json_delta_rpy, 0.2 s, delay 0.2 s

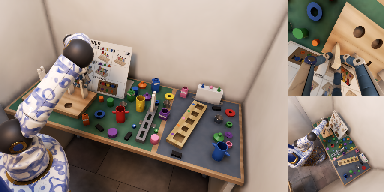R 520 -147 114, 1 -5 -100, 46 89 -3, 12, tips 0 -19 147, 7 9 144, -7 9 144. Base. Camera -414 -340 838, 74 -12 -66, -12 -99 5

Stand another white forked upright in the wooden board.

{"arm": {"grip": 0.20, "thumb": {"thumb_x": 0.0, "thumb_y": -1.6, "thumb_z": 0.1}, "index": {"index_x": 5.4, "index_y": 0.6, "index_z": 1.9}, "middle": {"middle_x": -4.5, "middle_y": -0.2, "middle_z": 1.9}}}
